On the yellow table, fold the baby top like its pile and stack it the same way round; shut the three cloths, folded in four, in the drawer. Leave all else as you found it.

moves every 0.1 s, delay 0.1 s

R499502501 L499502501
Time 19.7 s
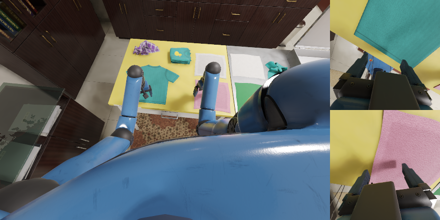C565 R564682368500600500595500530094e550648296 L464675357500600500595500530094e451639284

R500499502 L500499502
R500493502e500493491 L500493502e501496491
R500485502e500484490 L500485503e501487491
R500479501e500480491 L500479502e501482492
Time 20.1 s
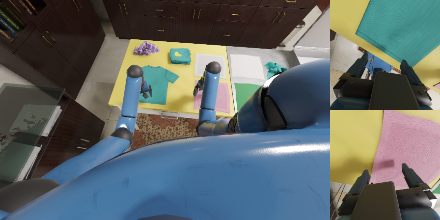C565 R564682368500600500595500530094e550649296 L464675357500600500595500530094e450640284

R500475501e500481492 L500476501e502483492
R500477502e500482492 L500478502e502484492
R499482502e500482490 L500482502e501485491
R499483501e500482490 L500482502e501485491
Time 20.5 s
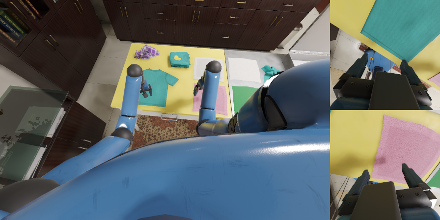C565 R564680368500600500595500530094e550649297 L464674357500600500595500530094e450640285

R500484501e500483489 L500484502e501485490
R500490501e500484488 L500490502e501487489
hold
hold
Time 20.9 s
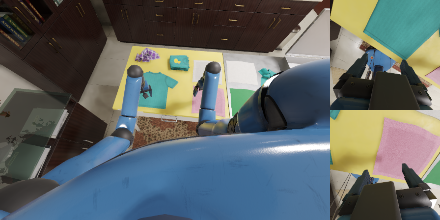C565 R564682368500600500595500530094e550649296 L464676357500600500595500530094e450640285

hold
R500501503
hold
B501499501
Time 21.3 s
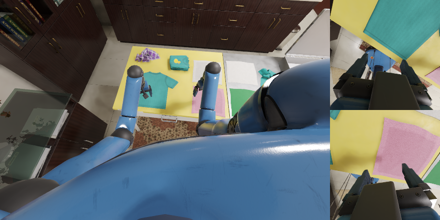C565 R564682368500600500595500530094e550648296 L464676357500600500595500530094e450639284

B505498506
B512495515
B519491524
B525488531
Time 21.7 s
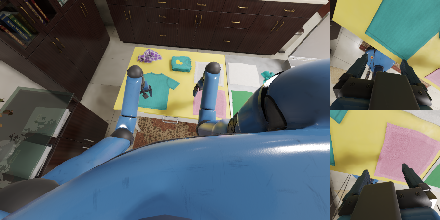C565 R564682369500600501595500530094e550648296 L464675358500600501595500530094e450639286

B530487537
B533485541
B538483546
B539483547
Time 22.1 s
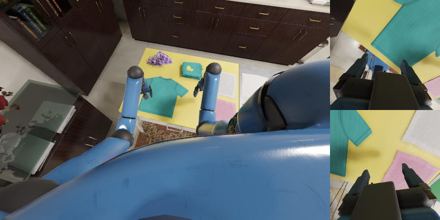C566 R565683364500600500595500531094e552648285 L466677353500600500595500530094e453640275

B536485545
B531486541
B528487537
B524489532
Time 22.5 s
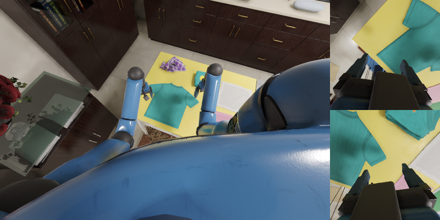C566 R565682363500600500595500530094e552649286 L466676352500600500595500530094e453641275

L499502503 B520492526
B514494518
B507497509
hold
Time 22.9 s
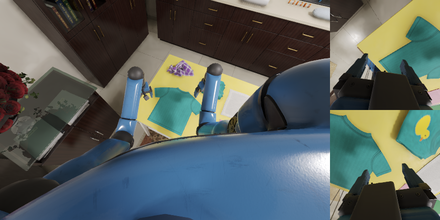C566 R566683362500600500595500530094e552649285 L466676351500600500595500530094e453640274

hold
hold
hold
hold
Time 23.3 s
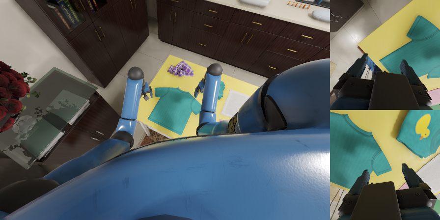C566 R565682363500600500595500530094e551649289 L466676352500600500595500530094e452641277

hold
hold
hold
hold
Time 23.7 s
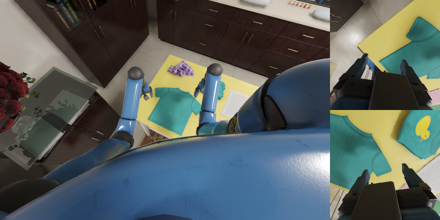C566 R565683362500600500595500530094e552649287 L466676352500600500595500530094e453640275

R499501500500500500497 L500501499500500500497
R492501503500501500500 L501502498500502500500
R484502506500501500492 L502504496501504500492
R474502508500502500500 L503506494502507500500
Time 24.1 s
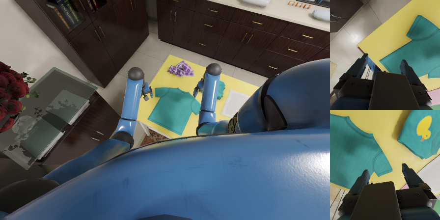C566 R563683363500600500596500530092e551649288 L466676351500600500596500528086e452641276

R466502510500503500494 L504507491502508499493
R462502511500503500500 L505508489502509499500
R461504511500503500493 L505509489502510500494
R461505512500504500500 L504510490502510500500
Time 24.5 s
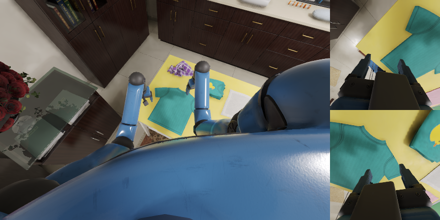C566 R548683368501600500597499526074e548648291 L468679347501600503599498516073e452643271

R462505512500504501494 L504511490502510499494
R462505512500503501500 L505511490502510499500
R462506511500503500494 L505512490502510500494
R462507510501503500500 L505513490502510500500
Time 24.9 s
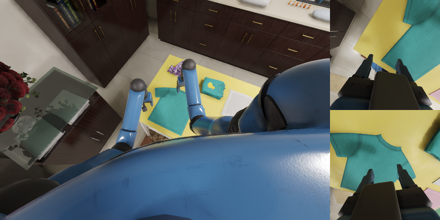C566 R531685373500600499598500520061e544646296 L470683343503600506600497501061e452646264

R463507510501504501493 L504513490502510499493
R464508510500503501500 L504513490502510499500
R463510510500503500494 L504514490502511500494
R463512510500503500500 L504516490503511500500
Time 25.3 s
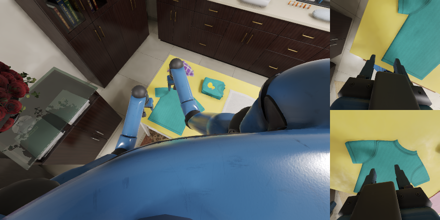C566 R515689378500600500599500516048e538644302 L472689338504600509599497485048e451648258

R464515510500503501493 L504517490503510500493
R465518509501502501500 L504518490503510500500
R465519508501502500494 L504519490503511500494
R466520508500503500500 L504519490503511500500
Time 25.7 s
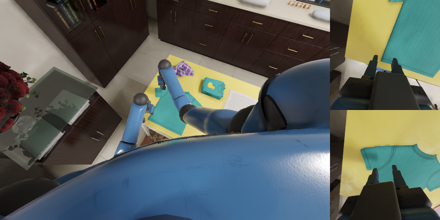C566 R499695382500600500599500512035e531640308 L474696334506599512595498469035e450650251

R469520508500502501497 L503518491503509500497
R476517506500502501500 L502515493502507500500
R483512504 L502512495502505500500
R491506502 L502507497501503500500
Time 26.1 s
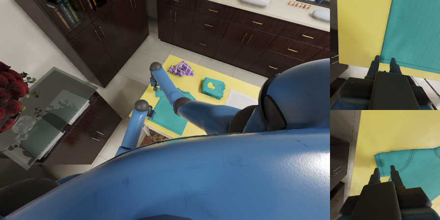C566 R487703385500600499600500508032e523633315 L475703331508599515590500457032e449651245

hold
hold
hold
hold
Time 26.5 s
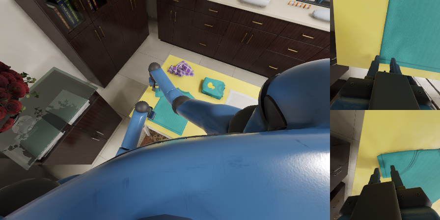C566 R486704386500600500600500508032e522632316 L475704330508598516589500455032e448651244

hold
R500502501 L499501501
L500502501
R500502501
hold
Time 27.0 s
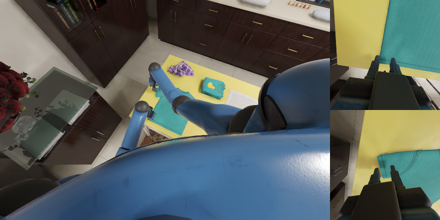C566 R486704386500600500600500508032e522632316 L475704330508598516589500455032e448651244

hold
hold
R500505499501501500500 L500505499
R501509498501502500500 L500508499
R502510498500502500500 L500510499
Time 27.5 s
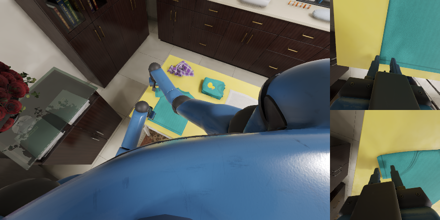C566 R486705386500600500600500507032e522632316 L475705330508598516589500455032e448651244

R502510499500502500500 L500510499
R502510499500503500500 L500510499
R502510498 L500509499
R501506499500501500500 L500506499
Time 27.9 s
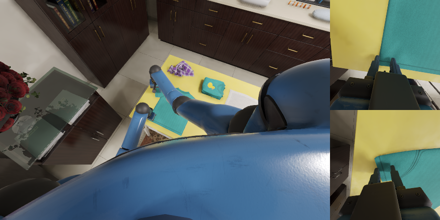C566 R487709385500600500600500503032e522632316 L475708330508598516589500455032e448651244

hold
hold
hold
R500503500 L500502500
R500504500 L501503500
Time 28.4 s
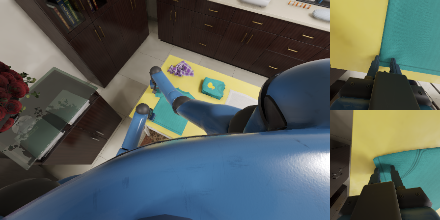C566 R487710385500600500600500503032e522632316 L475710330508598516589500455032e448651244

R500505500 L501504500
R500505500 L500504501
R500506500
hold
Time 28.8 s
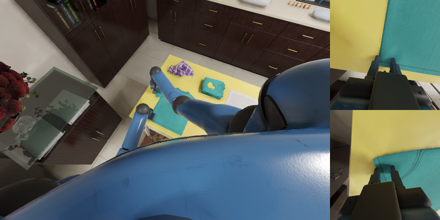C566 R487711385500600501600500503032e522632317 L475710330508598516589500455032e448651244

hold
R500505500 L500505501
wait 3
R500505500500500500496 L500504500500500500496
R501505500 L501504500
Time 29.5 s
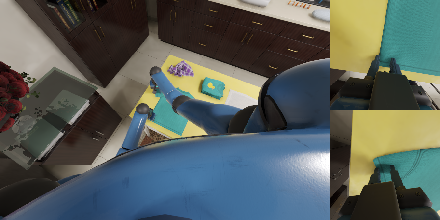C566 R487711386500600501600500503032e522632317 L475710330508598516589500455032e448651245

R502505500500500500490 L502505499500500500490
R503505500 L502505499
R503506500499500499497 L502504499500500501497
R503506500 L502504499
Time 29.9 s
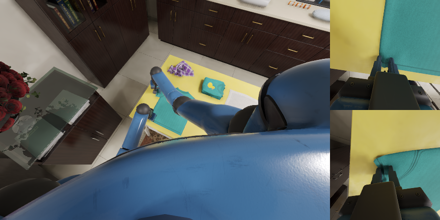C566 R487711386500600501600500503019e522632316 L476710330508598516589500455019e448651245

R504505500500500500497 L502505499500500500497
L502505499
R504506500500500499495 L502505499499500500496
R504505500 L502505499
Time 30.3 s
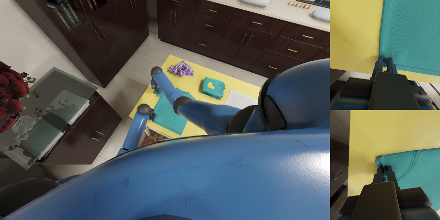C566 R488711386500600501600500503012e523633316 L477710330508598516589500455012e448651244

R503505500499500500497 L502505499500500500497
R503505500 L503505498
R503505500500500499497 L502505499500500500497
R503505500 L502505499
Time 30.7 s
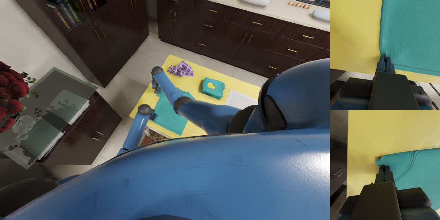C566 R489711386500600501600500503004e524633316 L478710329508598516589500455004e448651244

hold
R502505500
hold
R502506500500501500490
hold
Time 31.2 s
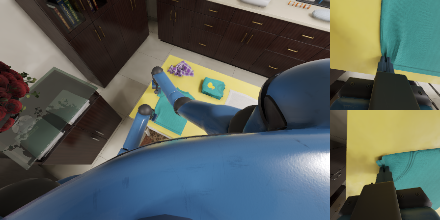C566 R490711386500600501600500503004e524633316 L478710329508598516589500455003e448651244

R502505500499500500500 L500506500
hold
R501505500
hold
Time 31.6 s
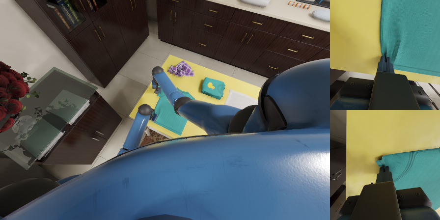C566 R490711386500600501600500502003e524633316 L478710329508598516589500455003e448651244

L500505499
hold
hold
L500506500
hold
hold
L500505500
hold
hold
hold
L500506500
R501504500
hold
R501505500 L500505500
hold
hold
hold
hold
L500506500
hold
hold
L500505500
hold
hold
hold
L500506500
hold
hold
L500505500
hold
hold
L500506500
hold
hold
L500505500
hold
hold
hold
L500506500
hold
hold
L500505500
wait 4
R501502500500502500500 L500504500
R502497499500504501500 L501503499500500501500
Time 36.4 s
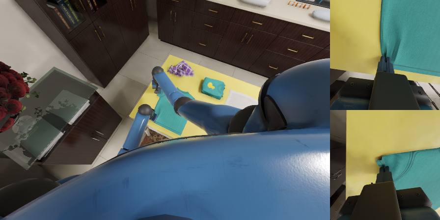C566 R490711386500600501600500502003e524633316 L478710329508598516589500455003e448651244

R503492499501506502500 L501501499500500502500
R504487499501507503500 L501498499500500503500
R505485497501508503500 L502496499
R506485496501509503500 L502496499501499502500
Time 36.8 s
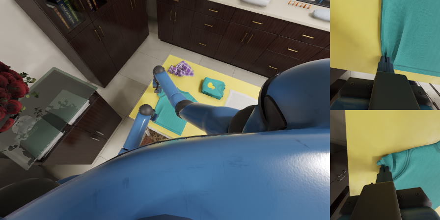C566 R491707384497600502600503494003e526636312 L479709328505599516589502455003e449651243

R507487496501509503500 L502496499501499503500
R508487496500508503500 L503496498
R511489495500508503500 L504497498500500502500
R513489495501508503500 L504498498501500502500
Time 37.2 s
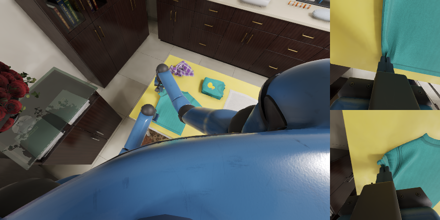C566 R494700383493600504598508482003e530640307 L480707328502599517590505456003e449651244

R514491493501508503500 L504497499501500502500
R514493492500508503500 L504497498500500502500
R514494493500507503500 L505498498500500502500
R515495493500507503500 L505499498501500502500
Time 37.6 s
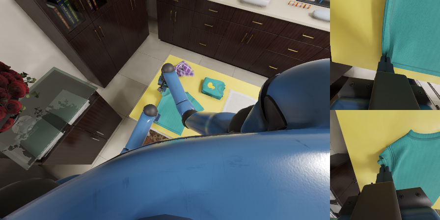C566 R500695380489599506595512470003e534643302 L482705327499598517589509456003e449651244

R515496493500508503500 L505499497501500502500
R516497492500508503500 L505500497500500502500
R517498492500507503500 L504500498500500502500
R516500492500507503500 L505500498501500502500
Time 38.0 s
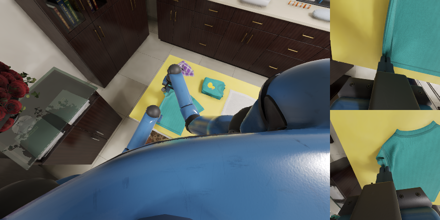C566 R507693376485599507590517460003e539646296 L484704326496598518589512456003e450651244

R516502492500508503500 L505501497501500502500
R516503492500508503500 L505502497500500502500
R516503492500507504500 L505502497500500502500
R516504492500507504500 L505502498501500502500
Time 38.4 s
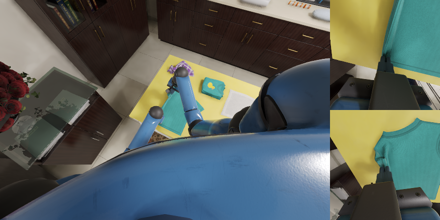C566 R514693373481598510584521450003e542648290 L486704325493598519589515456003e451651244

R516506492500508503500 L505502498501500502500
R515507493500508503500 L505502497500499502500
R515509493499508504500 L504503497500499503500
R514510493499509504500 L504503498501500503500
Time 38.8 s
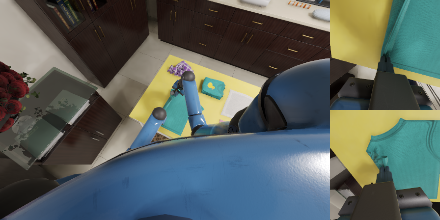C566 R521695369477597512576525441003e545650284 L488705324490598520589518457003e452651244

R513512493499509504500 L504504499501500502500
R511513495500508504500 L504504498501500502500
R509514496499508504500 L503504498501500502500
R507514497499508504500 L502504499500500502500
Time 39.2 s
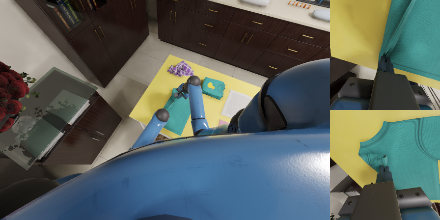C566 R527699367472595514566529431003e547651279 L490706323486597521588522457003e452650244

R505515497499508504500 L501505500500500502500
R504514498499508504500 L501505500501500502500
R503512499500506503500 L501504499501500502500
R502509499500504502500 L501503499
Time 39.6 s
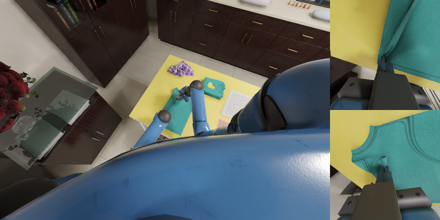C566 R529705365468594516556532423003e548651276 L490707323483596522587525458003e453650245

hold
hold
hold
hold
R501501499500500501510 L501501499500500500504
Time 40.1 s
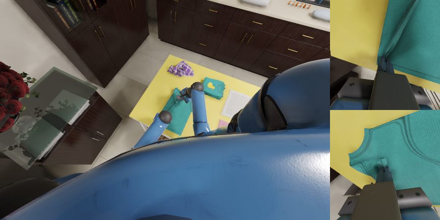C566 R530707365467593517552533421003e548651275 L491708322482596522587526458003e453650245

R502501498500500501513 L504501498499499499513
R503501496 L506501497
R504500494499500499529 L508501497498500498529
R505500492 L509501496496500497500
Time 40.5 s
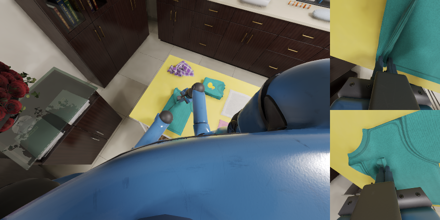C566 R531707364467593517552533421012e548651274 L493708321483596521588524458022e454650245

R506500492499500498500 L509501496495500497500
R506500491498500497500 L508501496496500497500
R506500491498500497500 L509500496496500497500
R506500490499500497500 L509500496497500497500
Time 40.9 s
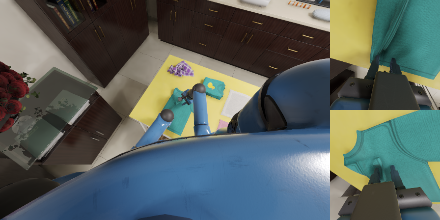C566 R533706360470594514553529421032e548651272 L496708319488598515589517457032e455650247

R506500490499500497500 L508500496497500496500
R506500491498500497500 L507500496497500496500
R506500492498500497500 L507499497497500496500
R506499494499500497500 L506499497497500497500
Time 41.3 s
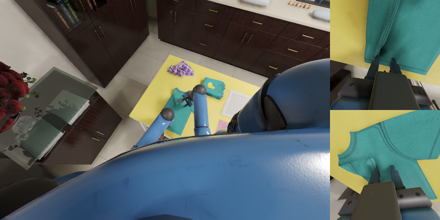C566 R536706356474596512555525420032e548651269 L500707318493599510589510456032e456650248

R506498496499500497500 L504499498498500497500
R506498497498500497500 L504498498498500497500
R505496497 L503497498498500497500
R505495498499500498500 L503496499
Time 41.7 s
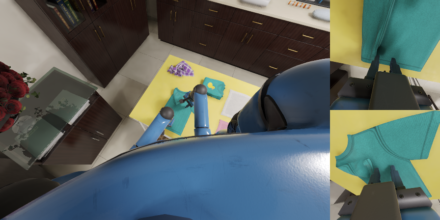C566 R539705354478597510556521420032e548651268 L502706317498600506590505456032e456650248

R505494498499500497500 L503495499499500498500
R505493498499500497500 L503494499499501497500
R505492498499500497500 L502493498499501497500
R505491498499500498500 L502492498499500498500
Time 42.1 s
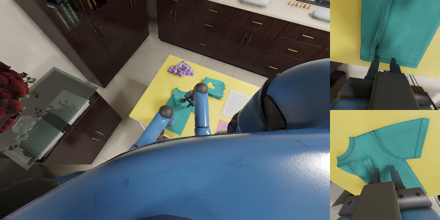C566 R541701353482598509556518419032e548651268 L503703316502600505589501455032e456650249

R505490498498500498500 L502491499499499498500
R505490499498500497500 L501491500498500497500
R504490500 L501492500
R503492500499500498500 L501493500499500498500
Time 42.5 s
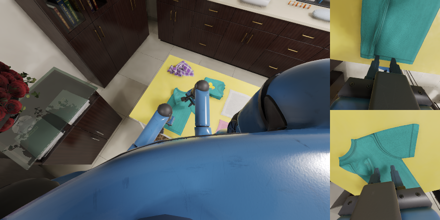C566 R543696352486599507557514419032e548651269 L504699316505600503589496455032e455650249

R502495499 L500495500
R501498500 L500498500
hold
R500501500
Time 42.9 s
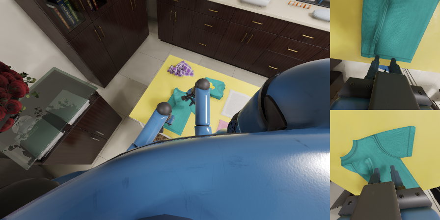C566 R544694352487599506557513419032e548651270 L504696316507600502589495455032e455649249

hold
R499501500
R497501502500500499500
R494502505
R490503508499500498500
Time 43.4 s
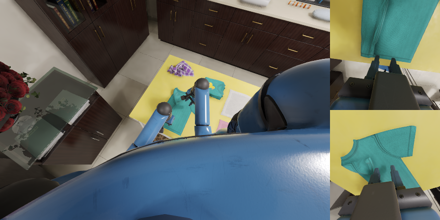C566 R543694353488599506557512419032e548651271 L504696316507600502589495455032e455649249

R488504510498500497500
R488506511498500497500
R488507511499500497500
R488508510499500496500
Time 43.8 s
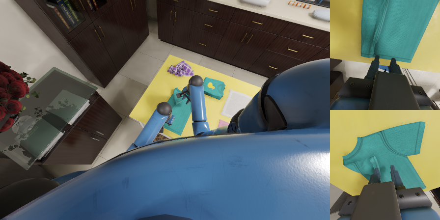C566 R538696357492600504557508419032e547651276 L504696316507600502589495455032e455649249

R489508509499500496500
R489509508498500497500
R490509508498500497500
R491510507499500497500
